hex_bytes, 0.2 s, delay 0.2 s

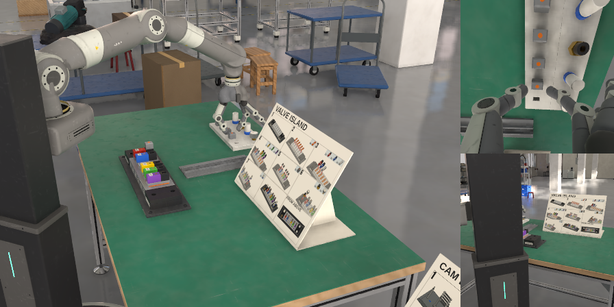R 9 744 1836, -1 100 0, 93 1 37, 35, tips 0 -31 176, 30 125 157, 0 28 178, -30 125 157. Base. Camera 809, 0 42 91, 100 0 0

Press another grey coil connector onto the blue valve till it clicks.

7FA803861800800800EB38008668008008008008007A7800800800800800800800
